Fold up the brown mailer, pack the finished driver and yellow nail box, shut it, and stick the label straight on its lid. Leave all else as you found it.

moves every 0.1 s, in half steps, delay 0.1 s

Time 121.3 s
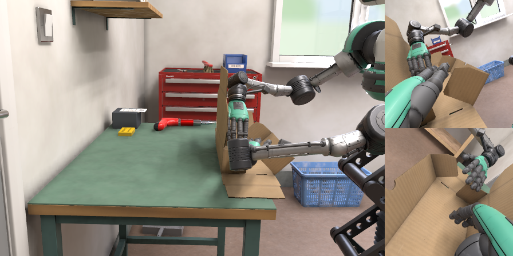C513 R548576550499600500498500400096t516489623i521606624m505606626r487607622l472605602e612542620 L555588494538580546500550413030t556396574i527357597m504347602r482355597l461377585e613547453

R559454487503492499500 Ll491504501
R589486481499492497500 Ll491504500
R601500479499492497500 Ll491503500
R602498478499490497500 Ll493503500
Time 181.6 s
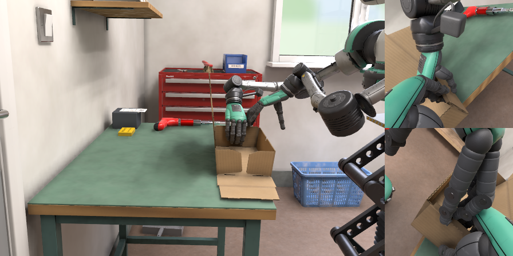C513 R550588578500600500507500400006t516538623i521559625m504559624r487558622l472559610e620541634 L574572576494600501597506477096t515513623i521399626m503393623r487394621l473399604e602544486

Lm502500504
hold
Rr500499500
L497536498m503500503
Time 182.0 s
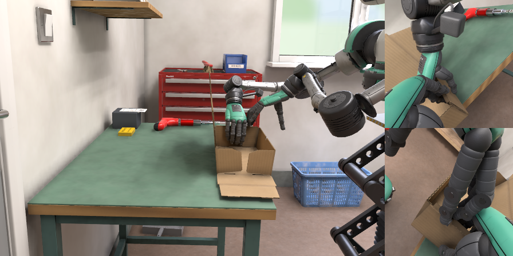C513 R550588578500600500507500400006t516538623i521559625m504558624r487557621l472557610e620541634 L574572576493600502597507476096t515513623i521399626m503393625r487394621l473399604e602544486

Le500502500
Rt502506498 L497538498m503501503
L494540499
L497542498
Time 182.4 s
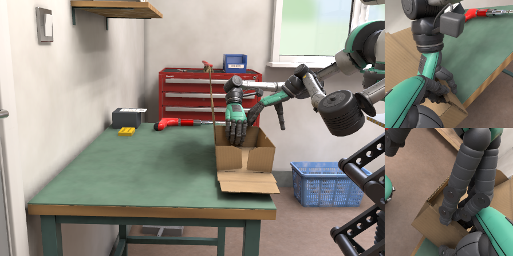C513 R550588578500600500507500400006t517537623i521559625m504558624r487556621l472557610e620541634 L574572576492600502597508476096t515513623i521399626m505393625r487394621l473399604e602544485

Ri500498500r500499500 L497544498m501501504
Rt502507498 Lm500502504
L496544495
Lm499504504
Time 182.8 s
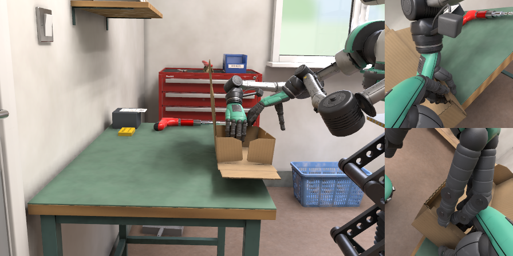C513 R550588578500600500507500400007t517536623i521558625m504558624r487555621l472557610e620541634 L574572577491600503597509476096t515513623i521399626m507391625r487394621l473399604e602544486

Rr500499500
Lm497508503
Ri500499500 Lm494510503
L492538490i500495498m493511503
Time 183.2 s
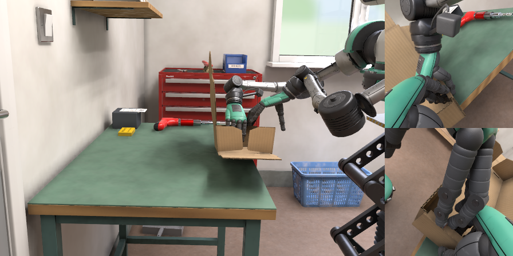C513 R550588578500600500507500400007t517536624i521558625m504558624r487554621l472557610e620541634 L574573578491600503596509475096t515513623i521398626m510388625r487394621l473399604e602544485

L491532488i500494498m492512504
Rt502509497 L492528486m493513504
Rl500499500 L493524489i500497499m495513504
Rt502507498r501498499 L495520492m499512504
